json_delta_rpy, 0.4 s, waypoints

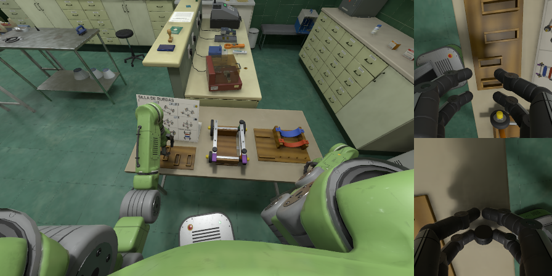R 292 -647 18, -1 -3 -100, -94 34 0, 1, tips 18 -11 143, 18 6 142, -18 19 146, -18 -18 146. L 480 145 188, 0 0 -100, 94 -34 0, 29, tips 19 22 147, 18 -23 147, -18 -22 146, -18 23 147. Base. Head -8 56. Camera 103 -13 810, 55 -8 -83, -14 -99 0

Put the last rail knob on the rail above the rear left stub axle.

{"right": {"position": {"x": 1.4, "y": 2.3, "z": 6.6}, "rotation": {"roll": -15.3, "pitch": 5.3, "yaw": -0.3}, "thumb": {"thumb_x": 0.0, "thumb_y": 0.1, "thumb_z": 0.0}, "index": {"index_x": 0.0, "index_y": 0.1, "index_z": 0.0}, "middle": {"middle_x": 0.0, "middle_y": -12.1, "middle_z": -4.2}, "ring": {"ring_x": 0.0, "ring_y": 12.5, "ring_z": -4.2}}, "left": {"position": {"x": 0.0, "y": 0.2, "z": 0.0}, "rotation": {"roll": -0.1, "pitch": -0.1, "yaw": 0.0}, "thumb": {"thumb_x": 0.0, "thumb_y": 0.1, "thumb_z": 0.0}, "index": {"index_x": 0.0, "index_y": -0.3, "index_z": -0.1}, "middle": {"middle_x": 0.0, "middle_y": -0.1, "middle_z": 0.0}, "ring": {"ring_x": 0.0, "ring_y": 0.1, "ring_z": -0.1}}, "base": {"forward": 0.0, "left": 0.1, "turn_left": 0.0}, "head": {"pan": 0.1, "tilt": 0.0}}
